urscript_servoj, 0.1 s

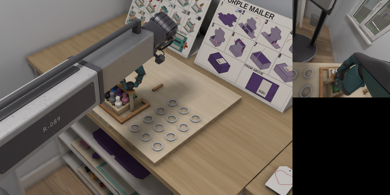R joints -30 86 199 30 -107 -124, 531 372 148, 2 1 -100, -92 38 -1, 19, tips 15 30 121, 23 64 123, 7 65 122, -8 29 71, -16 30 62. Torso joints 696. Base. Camera 232 -449 868, 30 68 -67, 91 -42 -3
servoj([-0.5246, 1.5040, 0.199, 0.5268, -1.8648, -2.1685])
rq_move(202)
set_thumb([0.015, 0.030, 0.121])
set_index([0.023, 0.064, 0.123])
set_middle([0.007, 0.065, 0.122])
set_ring([-0.008, 0.029, 0.071])
set_little([-0.016, 0.030, 0.062])
set_torso([0.696])
set_base([0.000, 0.000, 0.0000])

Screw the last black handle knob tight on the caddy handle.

servoj([-0.4799, 1.4964, 0.154, 0.6384, -1.6200, -1.8105])
rq_move(242)
set_thumb([0.018, 0.054, 0.111])
set_index([0.021, 0.050, 0.119])
set_middle([0.006, 0.053, 0.117])
set_ring([-0.008, 0.028, 0.067])
set_little([-0.016, 0.030, 0.059])
set_base([0.000, 0.000, 0.0003])
